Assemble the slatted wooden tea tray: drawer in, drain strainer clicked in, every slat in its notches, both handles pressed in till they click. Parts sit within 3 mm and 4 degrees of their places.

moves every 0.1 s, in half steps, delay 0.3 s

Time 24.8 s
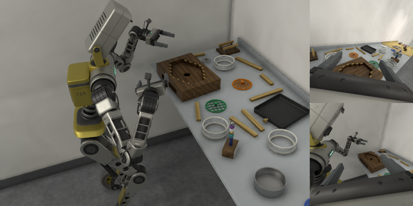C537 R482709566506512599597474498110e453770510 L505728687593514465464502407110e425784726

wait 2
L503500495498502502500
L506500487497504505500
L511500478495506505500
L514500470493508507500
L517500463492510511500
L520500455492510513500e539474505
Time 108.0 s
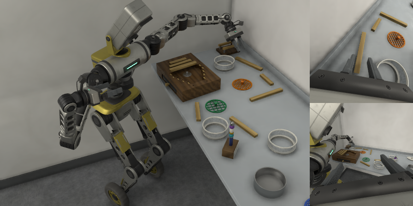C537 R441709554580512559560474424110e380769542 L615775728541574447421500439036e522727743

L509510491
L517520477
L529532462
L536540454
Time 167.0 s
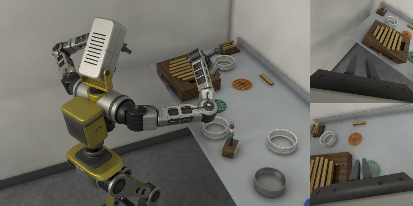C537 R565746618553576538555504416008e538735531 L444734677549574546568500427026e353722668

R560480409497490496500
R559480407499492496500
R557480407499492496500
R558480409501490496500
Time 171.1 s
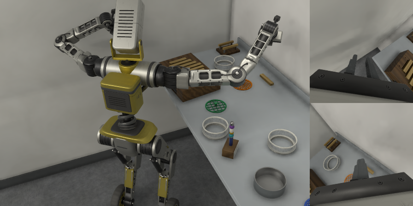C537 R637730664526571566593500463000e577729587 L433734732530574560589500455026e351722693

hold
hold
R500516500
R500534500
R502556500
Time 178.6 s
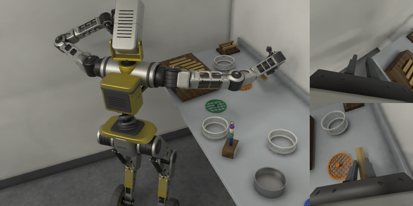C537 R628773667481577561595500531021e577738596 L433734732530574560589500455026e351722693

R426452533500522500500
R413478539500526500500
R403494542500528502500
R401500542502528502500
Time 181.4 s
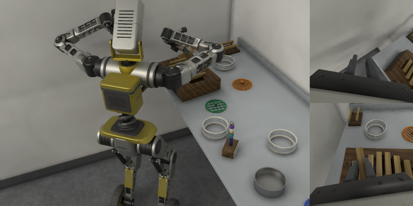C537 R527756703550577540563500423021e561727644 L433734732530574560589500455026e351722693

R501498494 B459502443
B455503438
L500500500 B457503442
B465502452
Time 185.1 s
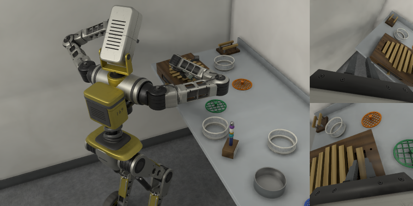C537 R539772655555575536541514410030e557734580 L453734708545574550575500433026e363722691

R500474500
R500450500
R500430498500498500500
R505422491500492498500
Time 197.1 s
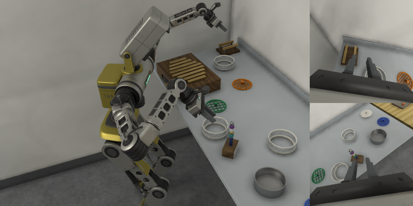C537 R543734522566574492488500401026e465722475 L590746752566572520529500404031e485728728

L516582540502496500500
L513582520
L511566507
L508546501
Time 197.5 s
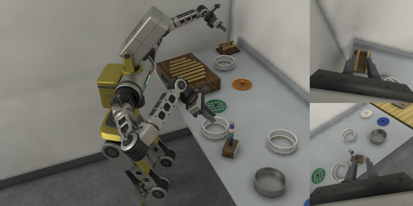C537 R543734522566574492488500401026e465722475 L592759767565572524535500406031e490730727

L504524499
hold
hold
hold
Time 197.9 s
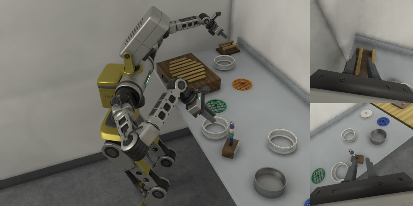C537 R543734522566575492488500401026e465722475 L594770768565572525535500406031e492731727

hold
hold
hold
L500500498
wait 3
L492500499500498500500
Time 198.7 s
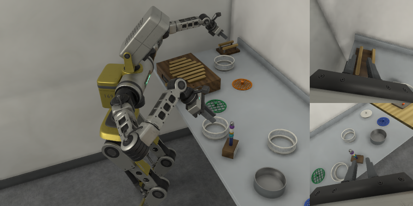C537 R543734522566575492488500401026e465722475 L594770767565572525535500406031e492731727

L486500498500496500500
hold
hold
hold
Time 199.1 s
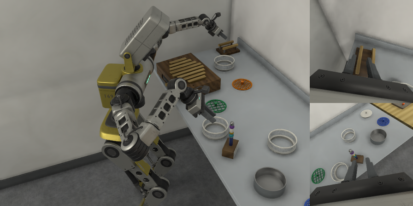C537 R543734522566575492488500401026e465722475 L593770767565572526537500407031e490730727

hold
L507514503
L515528506
L521540507
L523542509
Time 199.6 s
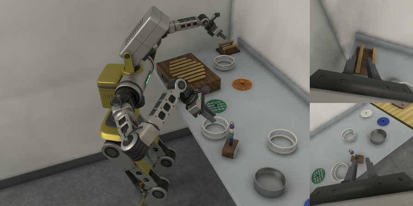C537 R543734522566574492488500401026e465722475 L593771768565572526537500407031e490730727

L519538507
L513532506
L507518503
L502508500
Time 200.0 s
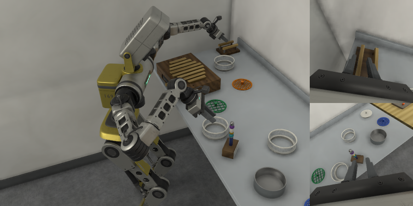C537 R543734522566574492488500401026e465722475 L597778769565572526537500407031e496733725

hold
hold
hold
L500500502500500500469
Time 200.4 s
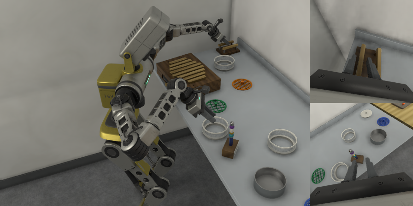C537 R543734522566574492488500401026e465722475 L598782769565572526537500407031e498734724

hold
L500500500
hold
hold
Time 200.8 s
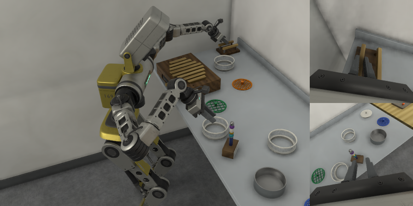C537 R543734522566575492488500401026e465722475 L598782770565572526537500407012e498734724

hold
L500486500
L500470500
L500452500
L500438500
L500420500
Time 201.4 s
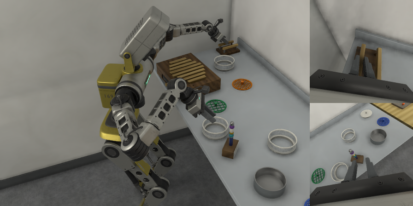C537 R543734522566575492488500401026e465722475 L598780770565572526537500407012e498733725

L501406496
L502400484500502500500
L503408465500504500500
L503430439500506500500
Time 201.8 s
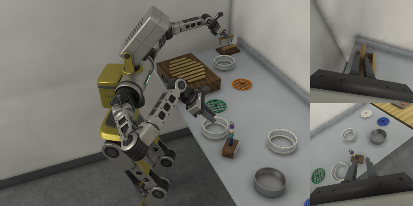C537 R543734522566575492488500401026e465722475 L598765770565572526537500407012e498731725

L506456414500508500500
L508480400500510500500
L509494394498512500500
L507500392498512500500
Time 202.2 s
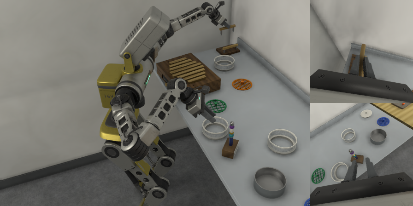C537 R543734522566575492488500401026e465722475 L599748760566572524534500406012e497729725

L507500392500512500500
L507502392500514500500
L509502392498514500500
L509500392498512500500
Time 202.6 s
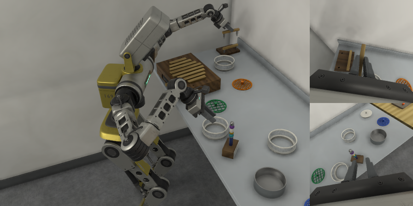C537 R543734522566575492488500401026e465722475 L600746737567572518526500403012e495729726

L507500392500512500500
L507500392500512500500e529498488
Re498496500 L507500392500512500500e532496485
L507500392500512500500e537500479
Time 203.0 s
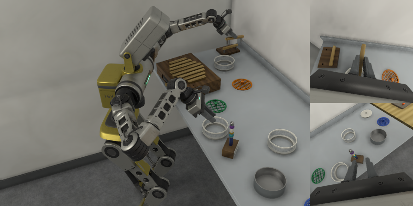C537 R543734522566575492488500401026e465722475 L602746711569572511516500401012e499730724

L507500392500512500500e543504476
L507500392500512500500e547502473
L507500392500512500500e548500467
L507500392500512500500e549498463
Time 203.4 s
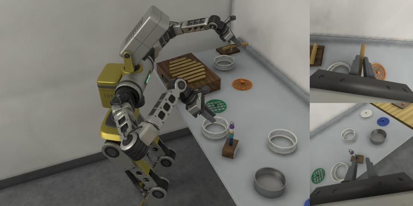C537 R543735522566575492488500401026e465722475 L604747691570572506509500400012e507730720

L507500394498512500500
L506500402498512500500
L504500415500510500500
L503500437500506500500
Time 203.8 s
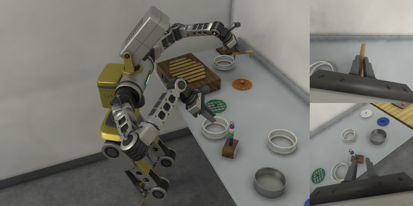C537 R543734522566574492488500401026e465722475 L606747665570572499499500400012e517730713

L502498457500504500500
L501498480
L501500492
hold
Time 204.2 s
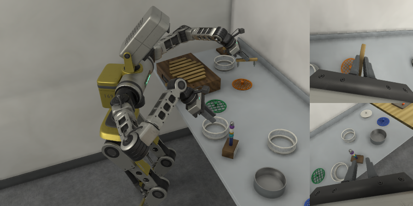C537 R543734522566575492488500401026e465722475 L606747652569572496494500400012e525730706

hold
hold
hold
L500500502
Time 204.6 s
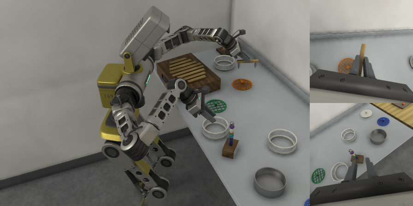C537 R543734522566575492488500401026e465722475 L606747650569572495493500400012e525730706

L498500502
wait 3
B497500503
B488500514
B475499529
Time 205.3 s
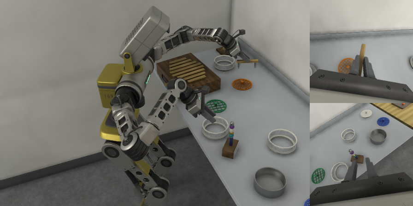C537 R543734522566575492488500401026e465722475 L606747650569572495493500400012e525730706

L497498505 B462499544
R497498505 B452498556
L496498503 B445497566
L496498503 B440496571
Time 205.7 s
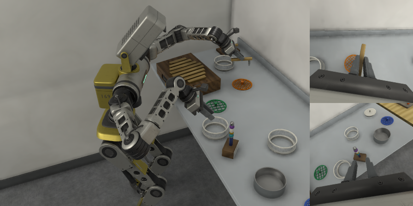C537 R540735531566575497495500400026e465722478 L593747664569572501501500400012e508730713

B438496573
R500498500 B440496571
B445496566
B453497557
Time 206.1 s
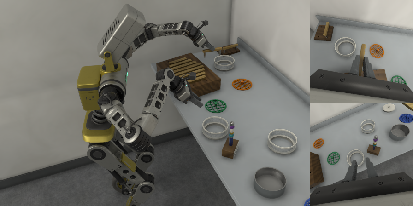C537 R528734555566575510516500401026e466722488 L553747696568572515521500402012e459730727

R502502498 L504502497 B463498545
R502502498 B475499530
L506502497 B488500515
R503502495
